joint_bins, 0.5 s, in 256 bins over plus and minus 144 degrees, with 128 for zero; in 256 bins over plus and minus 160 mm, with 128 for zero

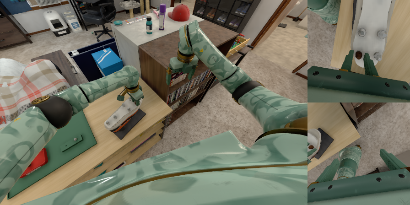R joints 46 38 -33 105 164 164 147, 441 -269 313, 0 0 -100, 0 -100 0, 110. L joints 68 -2 -89 57 97 -95 -154, 474 -33 172, 0 1 -100, 90 43 0, 28. Torso joints 506. Base. Camera 91 -22 712, 53 -17 -83, -31 -95 0

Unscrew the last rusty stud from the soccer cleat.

128 128 128 128 128 128 128 255 128 128 128 128 128 128 127 1 128 128 128 128
